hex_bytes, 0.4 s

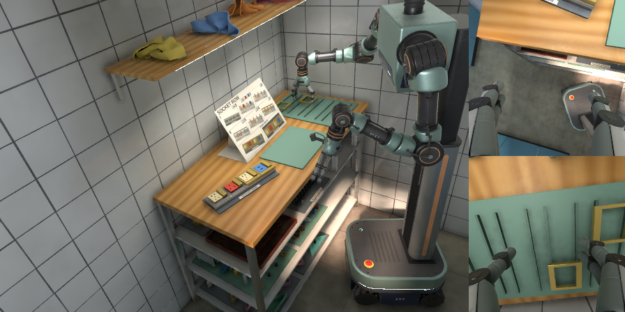R 267 924 1864, 0 100 0, -74 0 68, 97, tips 0 -58 146, 12 57 147, -12 57 147. L 214 843 1084, -29 96 4, 46 11 88, 126, tips 0 75 145, 12 -74 147, -12 -74 147. Base. Camera 1011, -9 56 82, 99 15 0

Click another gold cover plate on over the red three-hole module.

3D99A388C81080976F39E800800800800800800800800800800800800807801802000800800800800800800800800800800800800
